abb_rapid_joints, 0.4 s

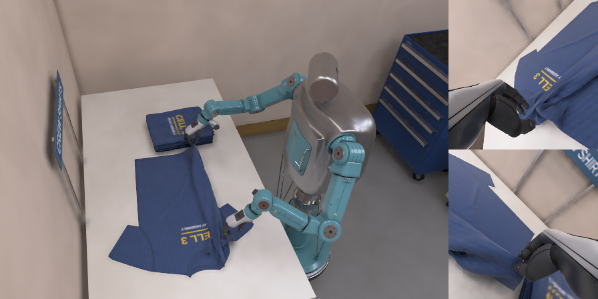R joints 33 34 -20 96 29 -75 19, 559 -306 916, 0 0 -100, 100 2 0, 0, tips 16 38 124, 21 53 126, 3 52 124. L joints 24 32 -20 112 21 -83 29, 502 263 917, 0 0 -100, -100 -2 0, 24, tips 15 -28 125, 21 -66 126, 4 -66 125. Torso joints 351. Base. Camera 825 1092 2258, -21 -68 -70, -96 26 4
T_ROB_R: MoveAbsJ [33.1,34.1,-20.0,95.7,29.2,-74.8,19.4], vmax, fine, tool0;
T_ROB_R: g_MoveTo 0.0;
T_ROB_R: Set_thumb [15.5,37.9,123.9];
T_ROB_R: Set_index [20.8,52.8,125.7];
T_ROB_R: Set_middle [3.4,51.8,123.7];
T_ROB_L: MoveAbsJ [24.3,32.5,-19.7,112.1,21.5,-82.8,28.7], vmax, fine, tool0;
T_ROB_L: g_MoveTo 23.9;
T_ROB_L: Set_thumb [15.1,-27.5,124.6];
T_ROB_L: Set_index [21.1,-66.4,125.5];
T_ROB_L: Set_middle [4.2,-66.4,125.1];
Set_torso [351.1];
Set_base [0.0,0.0,0.0];

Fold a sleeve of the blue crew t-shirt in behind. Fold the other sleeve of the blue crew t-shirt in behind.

T_ROB_R: MoveAbsJ [28.9,34.4,-20.0,98.8,27.5,-73.7,21.3], vmax, fine, tool0;
T_ROB_R: Set_thumb [19.1,68.0,109.6];
T_ROB_R: Set_index [19.2,31.7,115.6];
T_ROB_R: Set_middle [4.8,44.6,119.9];
T_ROB_L: MoveAbsJ [18.7,29.8,-23.3,116.3,14.6,-82.2,32.9], vmax, fine, tool0;
T_ROB_L: g_MoveTo 24.0;
T_ROB_L: Set_thumb [15.1,-27.3,124.6];
T_ROB_L: Set_index [20.7,-66.3,126.1];
T_ROB_L: Set_middle [4.1,-66.8,125.6];
